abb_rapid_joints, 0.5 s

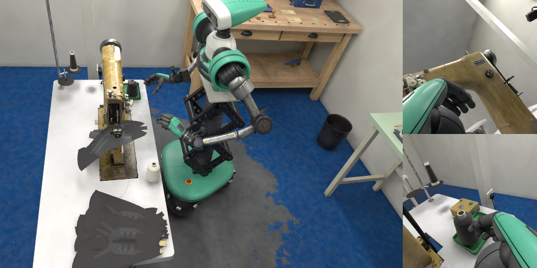R joints -7 31 -53 133 -50 -90 139, 350 -104 128, 71 29 -64, 38 -92 0, 82, tips 15 -2 125, 21 95 126, 4 95 125, -13 96 122, -28 97 106. L joints -43 28 17 118 -29 49 59, 327 224 167, 66 -59 -46, -34 31 -89, 35, tips 15 -22 124, 21 -72 125, 4 -72 125, -12 -73 122, -28 -75 109. Torso joints 306. Base. Camera 592 1437 1367, -26 -66 -71, -96 21 16
T_ROB_R: MoveAbsJ [-6.8,30.5,-53.3,132.7,-49.5,-89.7,139.5], vmax, fine, tool0;
T_ROB_R: g_MoveTo 82.0;
T_ROB_R: Set_thumb [14.9,-1.9,124.5];
T_ROB_R: Set_index [21.0,95.0,125.8];
T_ROB_R: Set_middle [3.8,95.1,125.1];
T_ROB_R: Set_ring [-12.8,96.0,122.0];
T_ROB_R: Set_little [-28.1,96.6,106.4];
T_ROB_L: MoveAbsJ [-43.5,28.0,16.7,117.6,-29.3,48.7,59.4], vmax, fine, tool0;
T_ROB_L: g_MoveTo 35.1;
T_ROB_L: Set_thumb [15.4,-21.8,124.4];
T_ROB_L: Set_index [21.2,-71.7,125.3];
T_ROB_L: Set_middle [3.9,-72.0,125.1];
T_ROB_L: Set_ring [-12.2,-72.5,121.8];
T_ROB_L: Set_little [-27.7,-74.6,109.1];
Set_torso [305.8];
Set_base [0.0,0.0,0.0];

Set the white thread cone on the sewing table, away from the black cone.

T_ROB_R: MoveAbsJ [-6.7,30.4,-53.4,132.7,-49.6,-89.8,139.3], vmax, fine, tool0;
T_ROB_R: g_MoveTo 82.1;
T_ROB_R: Set_thumb [15.0,-2.3,124.5];
T_ROB_R: Set_index [21.0,95.2,125.8];
T_ROB_R: Set_middle [3.8,95.3,125.1];
T_ROB_R: Set_ring [-12.7,96.2,122.0];
T_ROB_R: Set_little [-27.5,95.9,106.5];
T_ROB_L: MoveAbsJ [-43.4,28.0,16.6,117.6,-29.3,48.7,59.4], vmax, fine, tool0;
T_ROB_L: Set_thumb [15.3,-21.8,124.4];
T_ROB_L: Set_index [21.3,-72.1,125.4];
T_ROB_L: Set_middle [3.8,-71.9,124.9];
T_ROB_L: Set_little [-27.6,-74.7,109.1];
Set_base [-20.9,93.3,0.0];
